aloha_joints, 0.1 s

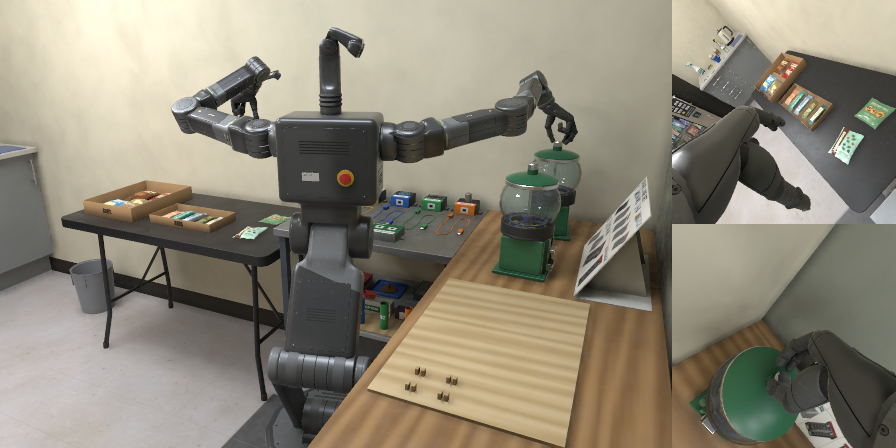R joints 109 63 -96 50 55 -88 67, 482 -700 344, 2 0 -100, 11 -99 0, 23, tips 25 33 122, 24 70 125, 6 72 125, -10 41 61, -22 40 55. L joints 108 68 -79 106 65 -115 82, 428 429 403, 0 0 -100, -54 -84 0, 96, tips 15 12 123, 24 -104 125, 6 -106 125, -10 -40 66, -21 -39 60. Torso joints 388. Base. Camera -1524 -364 718, 92 21 -33, 22 -98 -2
[1.893, 1.191, -1.376, 1.857, 1.127, -2.009, 1.424, 1.00, 0.015, 0.012, 0.123, 0.024, -0.104, 0.125, 0.006, -0.106, 0.125, -0.010, -0.040, 0.066, -0.021, -0.039, 0.060, 1.894, 1.103, -1.672, 0.876, 0.960, -1.544, 1.163, 0.24, 0.025, 0.033, 0.122, 0.024, 0.070, 0.125, 0.006, 0.072, 0.125, -0.010, 0.041, 0.061, -0.022, 0.040, 0.055, 0.388, 0.000, 0.000, 0.000]

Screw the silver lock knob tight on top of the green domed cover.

[1.893, 1.184, -1.376, 1.855, 1.127, -2.012, 1.428, 1.00, 0.015, 0.012, 0.123, 0.024, -0.106, 0.124, 0.006, -0.106, 0.125, -0.010, -0.041, 0.065, -0.021, -0.039, 0.060, 1.890, 1.094, -1.671, 0.851, 0.962, -1.536, 1.147, 0.64, 0.010, 0.001, 0.123, 0.024, 0.079, 0.126, 0.007, 0.080, 0.125, -0.010, 0.040, 0.066, -0.021, 0.039, 0.059, 0.388, 0.000, 0.000, 0.000]
